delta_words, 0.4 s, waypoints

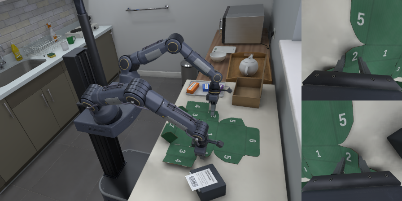R 142 868 778, 11 95 29, -35 32 -88, 41. L 266 868 1095, -12 95 -29, -35 -31 -89, 41. Base. Camera 899, -8 55 83, 99 14 0

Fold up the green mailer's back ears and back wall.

R right 9 up 32 away 24 close 1 L left 9 up 31 near 24 tipaway 0 close 1 B500500500
